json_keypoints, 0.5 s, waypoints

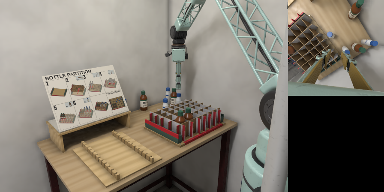R 811 -316 214, -2 1 -100, 71 -71 -2, 48. Camera -198 757 620, 75 -58 -31, -62 -78 -4
{"arm": {"points": [813.0, -317.8, 333.7, 786.5, -292.5, 214.5, 834.6, -340.3, 212.9]}}

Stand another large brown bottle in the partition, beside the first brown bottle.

{"arm": {"points": [928.1, -399.9, 317.5, 904.0, -376.0, 197.5, 952.0, -423.8, 197.4]}}
